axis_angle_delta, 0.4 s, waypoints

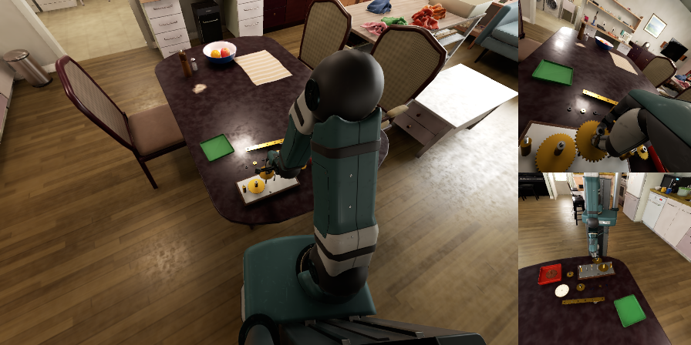R 478 97 155, 5 22 -97, 99 -11 3, 3, tips 15 33 124, 17 58 126, 7 45 62. Base. Camera 10 168 863, 54 -4 -84, -8 -100 0

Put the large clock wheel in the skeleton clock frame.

position: 0.7 -0.5 0.0; rotation: -0.01 0.00 -1.00 1.0; gripper: 0.0; thumb: 0.3 1.6 -0.5; index: 0.2 -1.7 -0.7; middle: 0.0 -0.1 0.1
